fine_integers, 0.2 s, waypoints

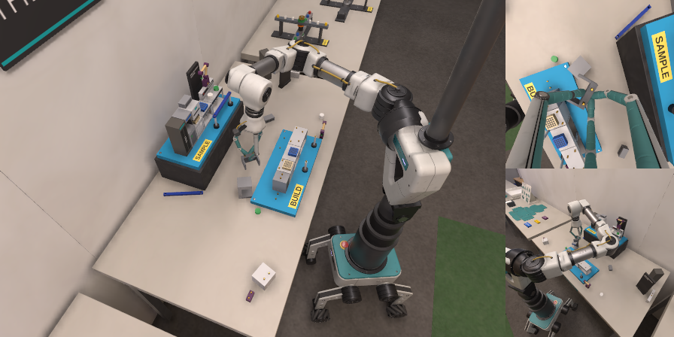R 530 -172 165, 12 4 -99, 29 -96 0, 8, tips 0 -15 198, 5 6 197, -5 6 196. Base. Camera 523 585 1084, 0 -60 -80, -100 5 -3
53039,-17172,16477,-30810,-4530,-2004,773,0,-1534,19835,496,598,19651,-476,604,19648,0,0,0

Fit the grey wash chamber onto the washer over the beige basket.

45831,-17538,16048,-27079,-13932,-1524,406,0,247,19196,-504,-1002,18951,524,-996,18948,-9,-11,-1
